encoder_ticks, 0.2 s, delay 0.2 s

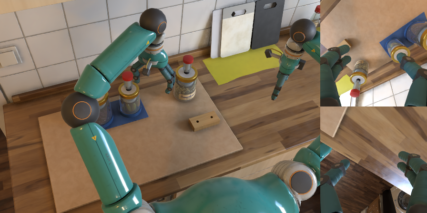R joints 154 98 -88 102 -62 115 -96, 423 -358 199, 0 0 -100, 72 -69 0, 93, tips 0 -56 146, 12 54 146, -12 55 146. L joints 163 53 -92 75 -51 107 116, 483 83 267, 0 0 -100, 55 83 0, 90, tips 0 54 146, 12 -53 147, -12 -53 146. Torso joints 327. Base. Camera -211 270 1021, 61 -19 -77, -27 -96 2
3804,3168,1048,3207,1343,3357,961,93,0,-56,146,12,54,146,-12,55,146,3903,2653,997,2905,1472,3269,3365,90,0,54,146,12,-53,147,-12,-53,146,327,0,0,2048

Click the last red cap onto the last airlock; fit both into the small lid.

done
